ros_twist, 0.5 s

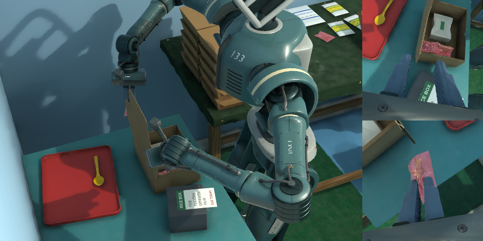R 395 -261 128, 10 29 -95, 96 -28 1, 6. L 366 150 251, 9 -71 -69, -99 -13 1, 33. Base. Camera 544 1316 1349, -15 -75 -64, -97 23 -4

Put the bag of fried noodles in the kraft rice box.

right_twist: {linear: {x: -0.126, y: 0.201, z: 0.006}, angular: {x: -0.11, y: 0.03, z: 0.07}}
right_gripper: {position: 0.008}
left_twist: {linear: {x: 0.000, y: 0.000, z: 0.000}, angular: {x: 0.00, y: 0.00, z: 0.00}}
left_gripper: {position: 0.033}
cmd_vel: {linear: {x: 0.000, y: 0.000}, angular: {z: 0.000}}
